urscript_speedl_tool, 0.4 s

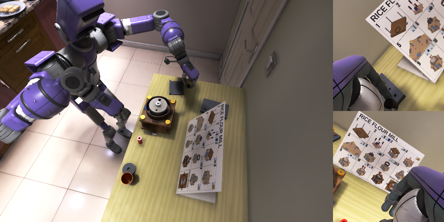R -190 625 384, 1 100 0, 94 -1 -34, 14, tips 15 33 125, 21 61 125, 4 61 125, -13 61 122. L 131 743 662, 0 100 -1, -80 0 60, 6, tips 15 -33 124, 16 -63 125, 7 -45 63, -10 -42 56. Base. Camera 1786, 1 83 55, 100 -1 0

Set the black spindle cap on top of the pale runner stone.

speedl(in_tool([0.000, 0.000, 0.000, 0.00, 0.00, 0.00]), a=5) # right
rq_move(219) # right
set_thumb([0.000, 0.000, 0.000]) # right
set_index([0.000, 0.000, 0.000]) # right
set_middle([0.000, 0.000, 0.000]) # right
set_ring([0.000, 0.000, 0.000]) # right
speedl(in_tool([0.165, 0.063, -0.075, 0.00, 0.00, 0.00]), a=5) # left
rq_move(255) # left
set_thumb([0.000, 0.000, 0.000]) # left
set_index([0.000, 0.000, 0.000]) # left
set_middle([0.000, 0.000, 0.000]) # left
set_ring([0.000, 0.000, 0.000]) # left
set_base([0.000, 0.000, 0.000])
